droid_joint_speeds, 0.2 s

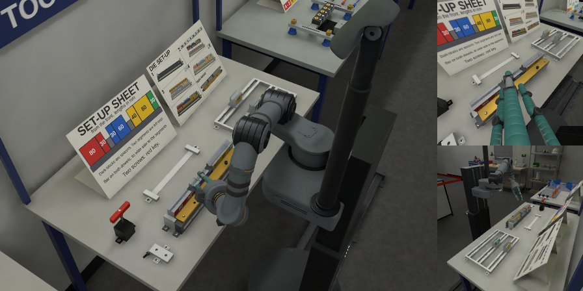R joints 11 -110 59 98 -65 92 97, 354 205 1031, 69 -51 -52, -20 -82 54, 39. Torso joints 885. Base. Camera -223 1033 2295, 36 -58 -73, -85 -53 0

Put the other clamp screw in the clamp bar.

[0.39, 0.06, -0.59, 0.11, 0.32, -1.22, -0.86, 0.69, 0.000, 0.000, 0.000, 0.00]
